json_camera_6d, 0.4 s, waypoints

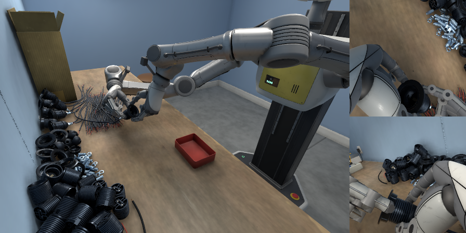R -185 -9 724, 65 75 -11, -47 29 -83, 17, tips 15 27 133, 17 71 135, 7 48 68, -11 46 60. L -158 -20 707, -76 32 56, -19 -94 28, 32, tips 13 -17 134, 17 -81 136, 7 -48 68, -11 -47 60. Camera 455, 4 -86 -51
{"right": {"position": [-0.185, -0.009, 0.724], "rotation": [0.596, -0.590, -0.545, -0.474, 0.289, -0.832], "gripper": 0.017, "thumb": [0.015, 0.027, 0.133], "index": [0.017, 0.071, 0.135], "middle": [0.007, 0.048, 0.068], "ring": [-0.011, 0.046, 0.060]}, "left": {"position": [-0.158, -0.020, 0.707], "rotation": [-0.616, -0.103, -0.781, -0.194, -0.941, 0.278], "gripper": 0.032, "thumb": [0.013, -0.017, 0.134], "index": [0.017, -0.081, 0.136], "middle": [0.007, -0.048, 0.068], "ring": [-0.011, -0.047, 0.060]}}

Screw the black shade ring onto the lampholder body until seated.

{"right": {"position": [-0.185, -0.007, 0.725], "rotation": [0.597, -0.589, -0.545, -0.473, 0.290, -0.832], "gripper": 0.002, "thumb": [0.020, 0.066, 0.117], "index": [0.024, 0.031, 0.115], "middle": [0.007, 0.048, 0.068], "ring": [-0.011, 0.045, 0.060]}, "left": {"position": [-0.157, -0.022, 0.707], "rotation": [-0.558, -0.767, -0.316, 0.322, -0.551, 0.770], "gripper": 0.017, "thumb": [0.013, -0.022, 0.134], "index": [0.018, -0.074, 0.135], "middle": [0.007, -0.048, 0.068], "ring": [-0.011, -0.047, 0.060]}}
